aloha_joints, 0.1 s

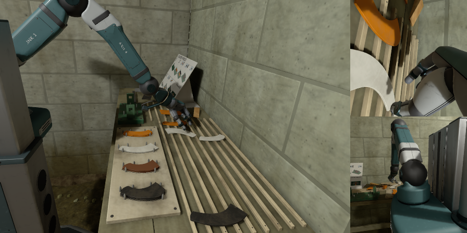R joints 81 38 108 -17 -52, 140 -624 50, -41 -46 -79, 74 -67 1, 24, tips 15 20 125, 16 74 125, 6 44 74. Torso joints 566. Base. Camera -659 -398 425, 90 -20 -38, -19 -98 5
[1.416, 0.656, 1.888, -0.297, -0.907, 0.25, 0.015, 0.020, 0.125, 0.016, 0.074, 0.125, 0.006, 0.044, 0.074, 0.566, 0.000, 0.000, 0.000]

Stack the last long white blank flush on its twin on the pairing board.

[1.415, 0.662, 1.889, -0.304, -0.907, 0.26, 0.015, 0.020, 0.125, 0.016, 0.074, 0.125, 0.006, 0.044, 0.074, 0.566, 0.000, 0.000, 0.000]
